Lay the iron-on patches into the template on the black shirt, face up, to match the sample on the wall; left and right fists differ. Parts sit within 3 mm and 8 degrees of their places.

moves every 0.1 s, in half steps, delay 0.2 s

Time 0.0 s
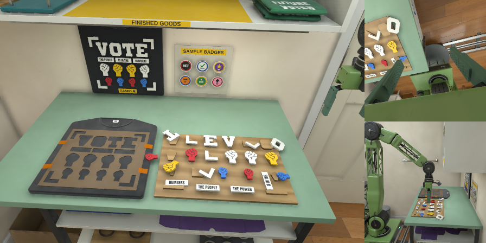C537 R625606402500600500600500495104e623478306

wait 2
R500502500e500492506
Re500484513
Re500476519
Re500470521
Re500466527
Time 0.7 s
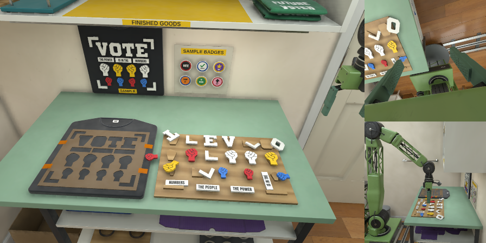C537 R625606402500600500600500495104e623475308

Re501462530
Re501462532
Re501462532
Re501464532
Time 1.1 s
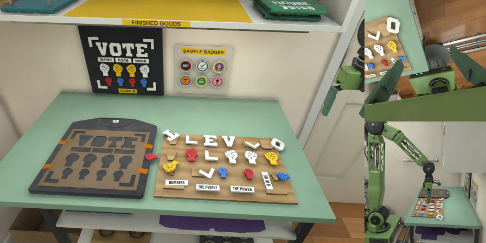C537 R625606402500600500600500495104e623470312

R500500500e500468527
R500498500e501474523
Re500480519
hold
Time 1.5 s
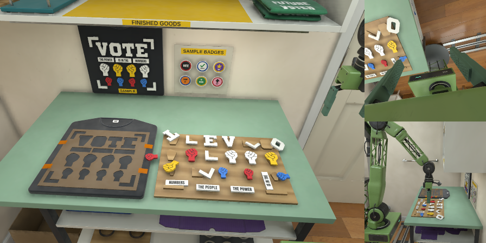C537 R625606402500600500600500495104e623462319

hold
hold
hold
hold
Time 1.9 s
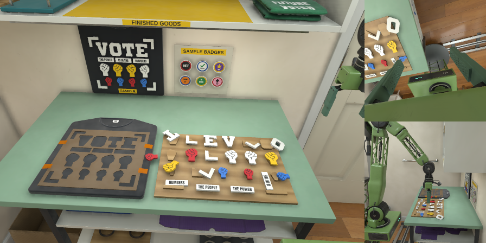C537 R625606402500600500600500495104e623460321

B500500502
B500498508
B500495517
B500492526
B500490536
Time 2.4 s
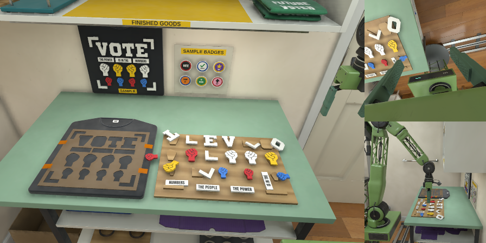C537 R623606402500600500600500498104e623460321

B499488545
B499486553
B498483560
B497481566
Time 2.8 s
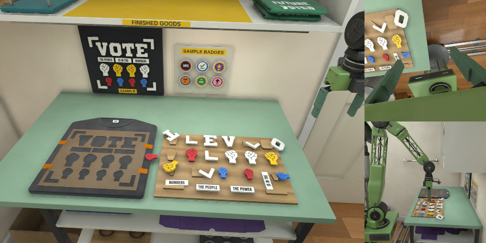C537 R614606401500600500600500508104e624460321

B496479571
B494478576
B493478579
B492477581
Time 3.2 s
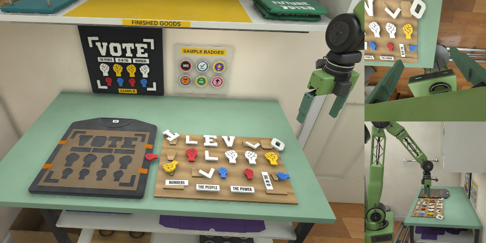C537 R598606394500600500595500531104e625460318

B490478582
B488478582
B487479581
B486481578
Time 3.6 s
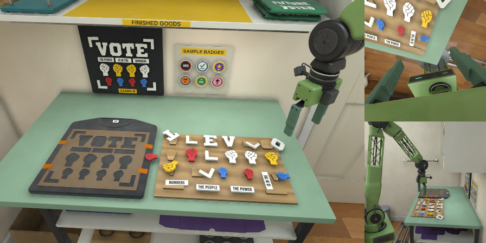C537 R584606383500600500586500550104e627460315

B486483575
B487485570
B487487565
B488489558
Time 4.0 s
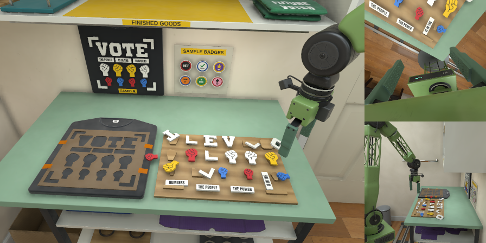C537 R572606364500600500571500571104e631460308

B489491550
B491493542
B493495534
B495497524
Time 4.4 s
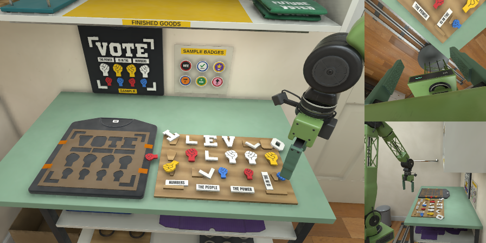C537 R567606349500600500559500581104e634460303

B497498515
hold
hold
hold
